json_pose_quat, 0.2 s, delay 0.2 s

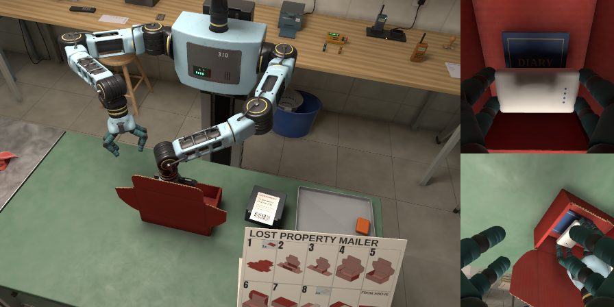R 463 -197 1020, 21 17 -96, -49 87 5, 60, tips 19 -38 120, 19 38 120, -19 37 120, -19 -38 120. L 523 -36 885, -1 0 -100, 100 0 -1, 83, tips 19 49 131, 19 -50 131, -19 -50 132, -19 50 132. Base. Camera 1163 267 1882, -66 -12 -74, -23 97 5
{"right": {"position": [0.463, -0.197, 1.020], "rotation": [0.123, -0.246, 0.960, 0.057], "gripper": 0.060, "thumb": [0.019, -0.038, 0.120], "index": [0.019, 0.038, 0.120], "middle": [-0.019, 0.037, 0.120], "ring": [-0.019, -0.038, 0.120]}, "left": {"position": [0.523, -0.036, 0.885], "rotation": [0.004, -0.707, -0.707, 0.001], "gripper": 0.083, "thumb": [0.019, 0.049, 0.131], "index": [0.019, -0.050, 0.131], "middle": [-0.019, -0.050, 0.132], "ring": [-0.019, 0.050, 0.132]}, "base": [0.000, 0.000, 0.000]}

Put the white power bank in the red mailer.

{"right": {"position": [0.462, -0.197, 1.020], "ring": [-0.019, -0.037, 0.120]}, "left": {"position": [0.523, -0.036, 0.853], "rotation": [0.001, -0.704, -0.710, -0.001], "gripper": 0.068, "thumb": [0.019, 0.035, 0.131], "index": [0.019, -0.027, 0.130], "middle": [-0.019, -0.027, 0.131], "ring": [-0.019, 0.028, 0.131]}}
